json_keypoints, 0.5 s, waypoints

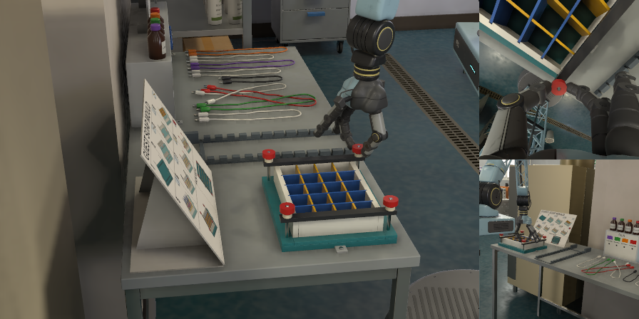R 438 220 985, 4 -3 -100, 71 -70 5, 24, tips 0 -25 176, 30 108 170, 0 22 178, -30 98 175. Base. Camera 571 1829 1736, 9 -89 -44, -100 -9 -2
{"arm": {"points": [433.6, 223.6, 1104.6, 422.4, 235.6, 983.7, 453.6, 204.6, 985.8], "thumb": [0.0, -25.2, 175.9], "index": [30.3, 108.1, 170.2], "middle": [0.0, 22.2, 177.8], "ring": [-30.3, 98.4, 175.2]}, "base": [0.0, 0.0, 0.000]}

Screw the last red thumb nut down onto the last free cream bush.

{"arm": {"points": [435.6, 223.3, 1104.6, 433.2, 232.3, 984.1, 440.7, 203.9, 985.4], "thumb": [0.0, -1.0, 165.5], "index": [30.3, 109.0, 169.5], "middle": [0.0, -13.3, 161.0], "ring": [-30.3, 98.1, 175.3]}}
